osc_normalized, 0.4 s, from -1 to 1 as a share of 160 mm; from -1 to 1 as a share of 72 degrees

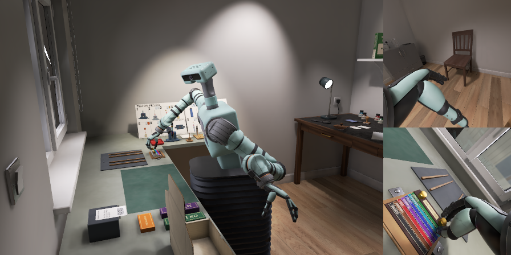R 424 -444 41, 6 1 -100, 93 36 6, 21, tips 13 22 105, 20 56 106, 5 56 105. L -48 628 116, 23 52 -82, 91 -42 -2, 81, tips 13 10 103, 18 -89 104, 3 -90 105. Base. Camera 316 1463 649, -9 -97 -24, -100 9 -2

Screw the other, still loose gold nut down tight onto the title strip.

[0.001, -0.002, 0.002, -0.013, -0.009, 0.240, 0.48, 0.000, 0.000, 0.000, 0.000, 0.000, 0.000, 0.000, 0.000, 0.000, 0.000, 0.000, 0.000, 0.000, 0.000, 0.000, -1.00, 0.000, 0.000, 0.000, 0.000, 0.000, 0.000, 0.000, 0.000, 0.000, 0.000, 0.000, 0.000]
